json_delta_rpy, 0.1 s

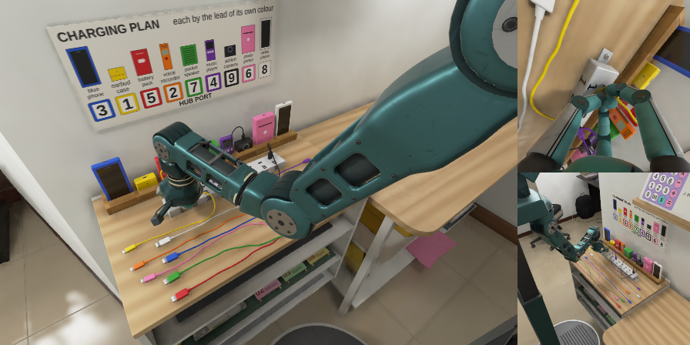R 549 181 48, 61 4 -79, 79 1 61, 10, tips 0 14 138, 11 6 153, -12 7 152. Base. Camera 10 283 592, 61 -42 -67, -55 -83 1

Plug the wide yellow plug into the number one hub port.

{"arm": {"position": {"x": -0.7, "y": 0.2, "z": -0.2}, "rotation": {"roll": -0.2, "pitch": -2.6, "yaw": 0.0}, "grip": 0.18}}
